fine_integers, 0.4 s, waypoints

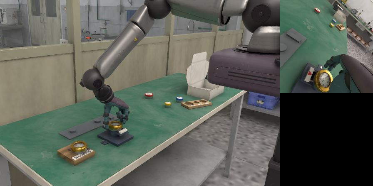R 524 118 868, 0 0 -100, -10 -100 0, 69, tips 15 5 124, 24 89 126, 6 89 125, -10 41 66, -21 40 59. Base. Camera -116 792 1303, 58 -75 -31, -78 -62 4
52395,11809,86793,31364,-1512,-25,6928,1469,453,12433,2413,8894,12557,640,8868,12542,-997,4057,6564,-2111,3951,5933,0,0,0

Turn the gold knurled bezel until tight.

52329,11796,86824,31399,-237,-47,6932,1417,397,12435,2419,8893,12557,632,8890,12539,-1008,4095,6512,-2076,3956,5935,-5,-1,0
